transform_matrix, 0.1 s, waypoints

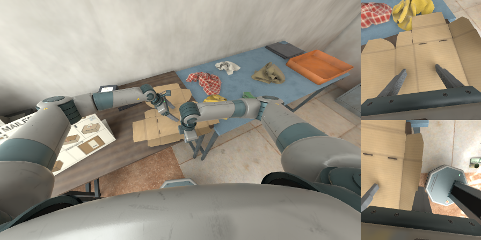R 396 -71 40, 0 -1 -100, -99 -16 0, 0. L 606 -16 19, 8 -50 -86, -99 -15 0, 99. Base. Head -6 57. Camera 122 -7 677, 54 -5 -84, -10 -100 0
right matrix: 0.162 -0.987 -0.004 0.396 -0.987 -0.162 -0.005 -0.071 0.004 0.005 -1.000 0.040; gripper: 0.000
left matrix: 0.132 -0.988 0.080 0.606 -0.850 -0.154 -0.504 -0.016 0.511 -0.001 -0.860 0.019; gripper: 0.099
base: 0.000 0.000 0.000
head: -0.098 0.991

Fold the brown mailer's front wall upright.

right matrix: 0.161 -0.987 0.003 0.416 -0.987 -0.161 -0.003 -0.068 0.004 -0.002 -1.000 0.058
left matrix: 0.130 -0.989 0.071 0.603 -0.858 -0.148 -0.492 -0.015 0.497 0.003 -0.868 0.007
head: -0.112 0.986
